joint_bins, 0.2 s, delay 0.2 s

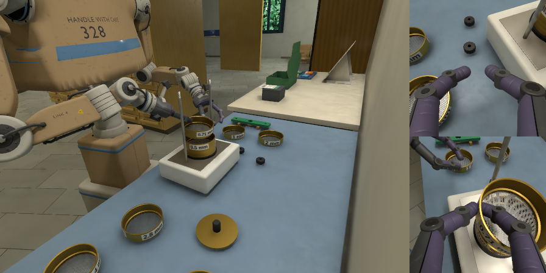R joints 11 22 -56 118 -16 -48 116, 320 28 179, 47 67 -57, 84 -55 5, 0, tips 0 -6 145, 0 6 146. L joints -17 15 4 110 -42 -27 106, 370 199 107, 66 -48 -57, -58 -81 0, 17, tips 0 17 146, 0 -17 146. Torso joints 597. Base. Camera 617 -617 461, -31 84 -44, 95 32 -6

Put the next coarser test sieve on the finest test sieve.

125 128 126 123 136 134 119 0 128 128 128 128 128 128 128 128 128 128 128 128 128 35 128 128 128 128 128 128 128 128 128 128
